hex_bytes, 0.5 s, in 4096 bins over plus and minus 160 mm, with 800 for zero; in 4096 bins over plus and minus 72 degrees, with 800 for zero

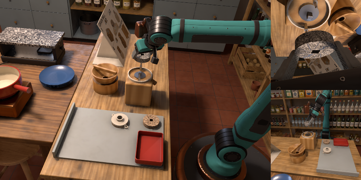R 63 586 957, -24 81 54, -91 0 -42, 74. Camera 860, 3 64 77, 100 -5 0

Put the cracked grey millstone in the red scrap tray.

DC09F275B6AE7FF6396A6
